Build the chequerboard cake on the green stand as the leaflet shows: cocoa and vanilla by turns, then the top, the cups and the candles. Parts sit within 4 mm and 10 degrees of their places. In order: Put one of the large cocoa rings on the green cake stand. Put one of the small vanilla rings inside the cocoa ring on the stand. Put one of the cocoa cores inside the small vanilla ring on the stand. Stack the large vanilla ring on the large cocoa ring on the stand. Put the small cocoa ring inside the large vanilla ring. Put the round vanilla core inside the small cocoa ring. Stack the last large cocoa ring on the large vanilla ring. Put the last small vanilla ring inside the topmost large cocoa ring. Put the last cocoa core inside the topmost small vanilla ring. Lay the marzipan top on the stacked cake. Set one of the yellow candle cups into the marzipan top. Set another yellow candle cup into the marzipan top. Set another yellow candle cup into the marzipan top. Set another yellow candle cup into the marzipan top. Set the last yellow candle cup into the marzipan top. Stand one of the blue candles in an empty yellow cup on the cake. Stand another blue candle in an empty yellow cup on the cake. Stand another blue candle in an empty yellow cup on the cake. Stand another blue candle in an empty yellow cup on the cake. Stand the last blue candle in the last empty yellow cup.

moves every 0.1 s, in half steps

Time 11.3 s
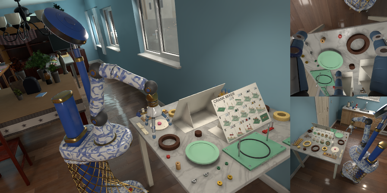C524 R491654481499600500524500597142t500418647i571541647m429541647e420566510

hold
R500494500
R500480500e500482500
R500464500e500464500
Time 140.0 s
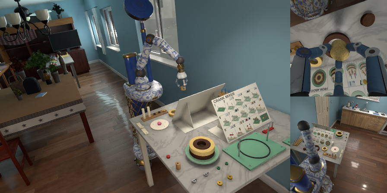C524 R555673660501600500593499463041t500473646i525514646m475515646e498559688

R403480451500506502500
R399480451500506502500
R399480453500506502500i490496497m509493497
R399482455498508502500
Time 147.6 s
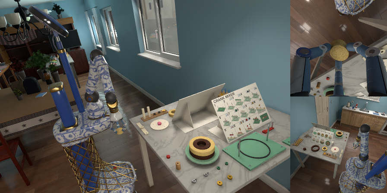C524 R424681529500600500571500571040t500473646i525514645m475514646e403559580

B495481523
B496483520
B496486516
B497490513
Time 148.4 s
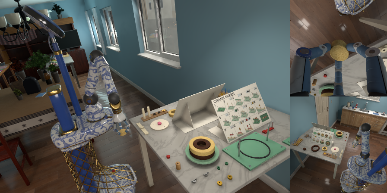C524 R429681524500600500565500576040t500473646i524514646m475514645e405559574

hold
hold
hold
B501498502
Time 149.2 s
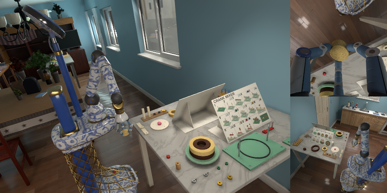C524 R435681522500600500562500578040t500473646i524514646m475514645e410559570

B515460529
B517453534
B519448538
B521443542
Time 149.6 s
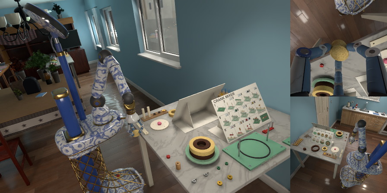C524 R456681515500600500554500584040t500473646i524514646m475514645e425559561

B522440545
B523437547
Rt500508497i492494497m509494497 B524435548
B524435548
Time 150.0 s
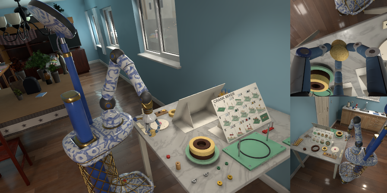C524 R484681510500600500542500591040t500473646i524514646m475514645e447559551

B524435547
B524436546
B523439544
B521444541
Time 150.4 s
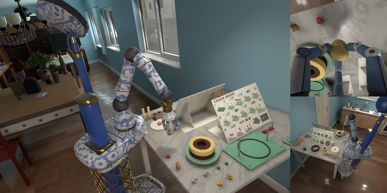C524 R513681508500600500529500596040t500473646i525514646m475514645e471559543

B519448538
B516454534
B514461529
B511468524
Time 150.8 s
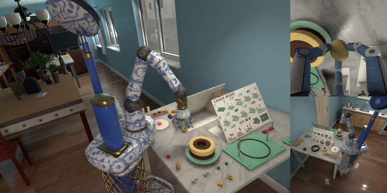C524 R535681509500600500518500598040t500473646i525514646m475514645e489559540

B508476518
Ri492496497 B505484511
B503492505
hold
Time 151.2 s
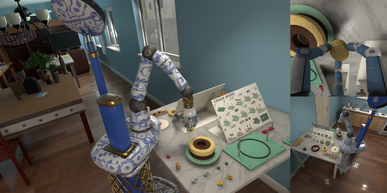C524 R543681511500600500515500599040t500473646i525514646m474514645e496559540

hold
hold
hold
hold
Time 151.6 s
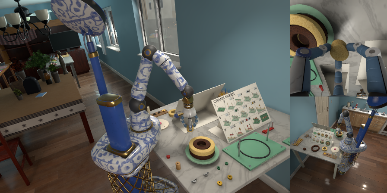C524 R542681511500600500515500599040t500473646i524514646m474514645e496559540

R505498484
R512496463500502500500
R521494445500504500500
R526494432500506500500
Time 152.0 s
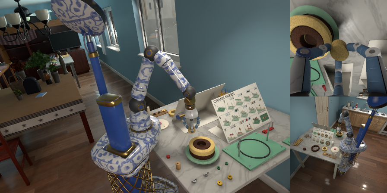C524 R545680504500600500516500599040t500473646i524514646m474514645e499560538

R530496420500506500500
R530500416500506500500
R528504422500506498500
R525510437498506498500
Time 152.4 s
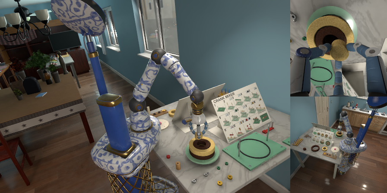C524 R552680487500600501521499598040t500473646i524514646m474514645e510565531

R516518459
R507526482
R502518494500502498500
hold
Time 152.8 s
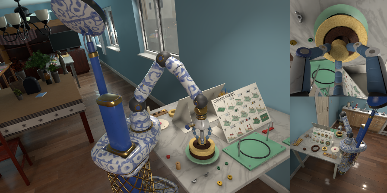C524 R554685481500600500523500597040t500473646i524514646m474514645e515569528

hold
hold
hold
R496502504e503502510
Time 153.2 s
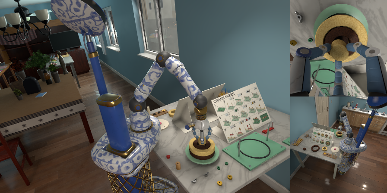C524 R554685481500600500523500597040t500473646i524514646m474514645e515569528

R493508510e503502510
R494516508
R498522502
R500522500
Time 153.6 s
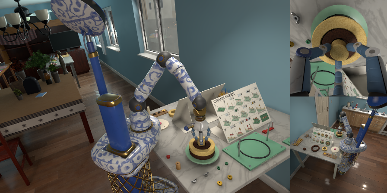C524 R553688482500600500523500597040t500473646i524514646m474514645e516570529

R500520500
R500514500
R500508500
R500504500i493496498m510495497
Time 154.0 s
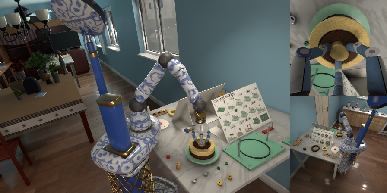C524 R553691482500600500523500597040t500473646i524514646m474514645e518571528

hold
hold
Rt500504499i496498499m505497499
R500498502t500499500i499500500m500499500
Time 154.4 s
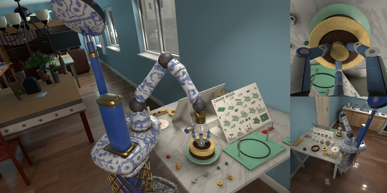C524 R553691482500600500523500597041t500473646i525514646m475515646e518571528

Ri500500499m499500500
R500498500t500498500i501500500m498500500
Rt500498500i502501500m498501500
R500494500t500497500i502501500m498501500
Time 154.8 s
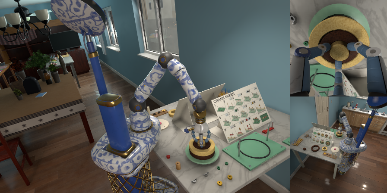C524 R553691482500600500523500597045t500470646i527515646m472515646e518571528

R500480500t500491500i508505500m493504500
R500462502t500486500i512507500m488507500
R499440510t500482500i516509500m484510500
R495424520t500481500i517510500m483510500
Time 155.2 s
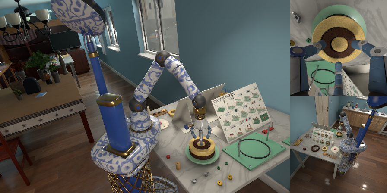C524 R553683483501600500523500597071t500457646i537522646m462521646e513567530

R490416539t500481500i517510500m483510500
R489418557500500502500t500482500i517510500m483510500e424460532
R486424573t500482500i516509500m483510500e417462528
R482436583t500482500i516509500m484510500
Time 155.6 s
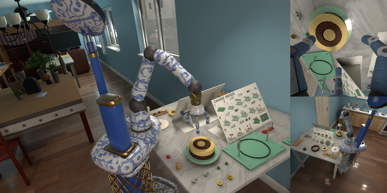C524 R551665495501600500523500597119t500433647i558534647m441534647e496558535

R481446591t500486500i516509498m484509497
R481454593t500484496i516509495m485509494
R481458599t500486493i515509491m485509490
R479462601t500483490i512507491m488507491
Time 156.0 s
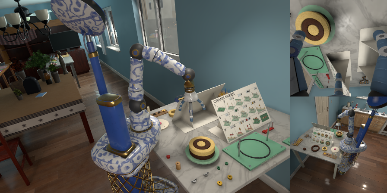C524 R546655515501600499523500597142t500413644i577544643m422545642e477552530

R481464601t500487492
R483466601t500493495
R486468605
R488468605t500501500
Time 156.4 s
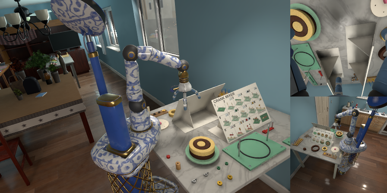C524 R542647536501600499523501597142t500401635i584549636m415549636e469551522

R490472607
R494476606
R498482606
R502488608
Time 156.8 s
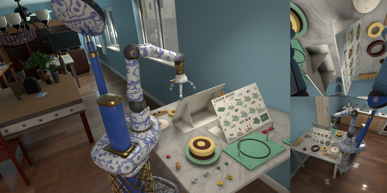C524 R541642559500600499523501597142t500402636i585549636m415549636e471551528

R508498608
R514508607
R518516605
R520524603
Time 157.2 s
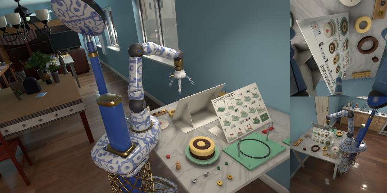C524 R543643582500600498523501597142t500402636i585549636m415549636e476554544

R522530603
R525536601
R527540599
R527542597
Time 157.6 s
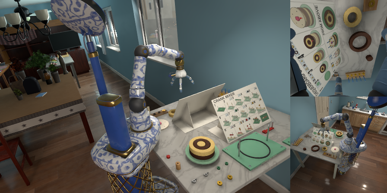C524 R548650604500600498523502597142t500402636i585549636m415549636e483562562

R527546595504500500500e532554574
R527550591e532560572
R527558587e535562564
R526566583e537566560
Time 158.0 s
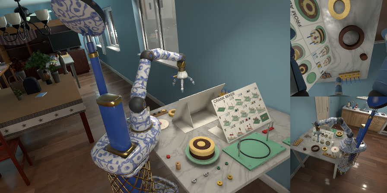C524 R553661624500600499523501597142t500402636i585549636m415549636e491575578

R522574575
R520582567
R517590555
R516598545
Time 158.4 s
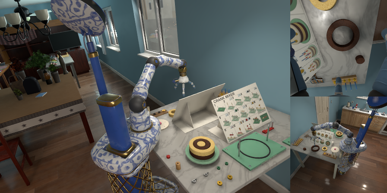C524 R557678638500600499523501597142t500402636i585549636m415549636e498590589

R512596531
R507590520
R503572510
R502552504
